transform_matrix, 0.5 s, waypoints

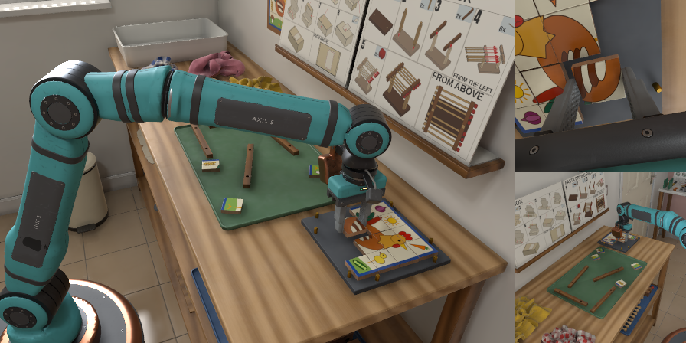R 665 -500 47, 0 0 -100, -96 28 0, 48. Camera 70 -945 646, 51 67 -55, 80 -61 0
matrix: -0.281 -0.960 0.001 0.665 -0.960 0.281 -0.002 -0.500 0.002 -0.002 -1.000 0.047; gripper: 0.048

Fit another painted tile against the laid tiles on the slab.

matrix: -0.272 -0.962 0.000 0.665 -0.962 0.272 -0.001 -0.499 0.001 -0.001 -1.000 0.033; gripper: 0.046
